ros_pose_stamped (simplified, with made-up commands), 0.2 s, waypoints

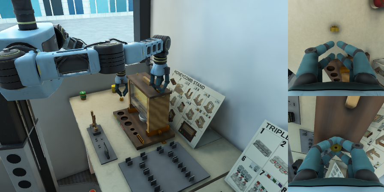R 562 21 285, 0 0 -100, 82 58 0, 0, tips 20 -1 129, 19 5 131, -19 3 130, -19 -4 130. L 395 391 82, 0 -1 -100, 100 3 0, 4, tips 19 9 131, 19 -11 130, -19 -10 131, -19 10 131. Base. Camera 360 -822 717, 13 87 -48, 99 -15 0
right_pose: {position: {x: 0.5625, y: 0.0211, z: 0.2847}, orientation: {x: 0.460, y: 0.888, z: -0.001, w: 0.002}}
right_gripper: {position: 0.0000}
right_thumb: {thumb_x: 0.0198, thumb_y: -0.0013, thumb_z: 0.1295}
right_index: {index_x: 0.0186, index_y: 0.0046, index_z: 0.1306}
right_middle: {middle_x: -0.0186, middle_y: 0.0026, middle_z: 0.1301}
right_ring: {ring_x: -0.0186, ring_y: -0.0041, ring_z: 0.1301}
left_pose: {position: {x: 0.3947, y: 0.3906, z: 0.0823}, orientation: {x: 0.697, y: 0.717, z: -0.005, w: 0.005}}
left_gripper: {position: 0.0042}
left_thumb: {thumb_x: 0.0188, thumb_y: 0.0090, thumb_z: 0.1309}
left_index: {index_x: 0.0186, index_y: -0.0114, index_z: 0.1303}
left_middle: {middle_x: -0.0186, middle_y: -0.0098, middle_z: 0.1306}
left_ring: {ring_x: -0.0186, ring_y: 0.0098, ring_z: 0.1307}
base: {forward: 0.0000, left: 0.0000, turn_left: 0.000}

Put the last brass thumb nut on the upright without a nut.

right_pose: {position: {x: 0.5621, y: 0.0210, z: 0.2846}, orientation: {x: 0.460, y: 0.888, z: -0.002, w: 0.001}}
right_gripper: {position: 0.0002}
right_thumb: {thumb_x: 0.0181, thumb_y: 0.0044, thumb_z: 0.1266}
right_index: {index_x: 0.0186, index_y: -0.0074, index_z: 0.1246}
right_middle: {middle_x: -0.0186, middle_y: -0.0076, middle_z: 0.1248}
right_ring: {ring_x: -0.0186, ring_y: 0.0077, ring_z: 0.1242}
left_pose: {position: {x: 0.3889, y: 0.3949, z: 0.0288}, orientation: {x: 0.691, y: 0.723, z: -0.009, w: 0.008}}
left_gripper: {position: 0.0037}
left_thumb: {thumb_x: 0.0188, thumb_y: 0.0105, thumb_z: 0.1314}
left_index: {index_x: 0.0186, index_y: -0.0107, index_z: 0.1308}
left_middle: {middle_x: -0.0186, middle_y: -0.0100, middle_z: 0.1310}
left_ring: {ring_x: -0.0186, ring_y: 0.0096, ring_z: 0.1311}
base: {forward: -0.0010, left: 0.0006, turn_left: 0.000}
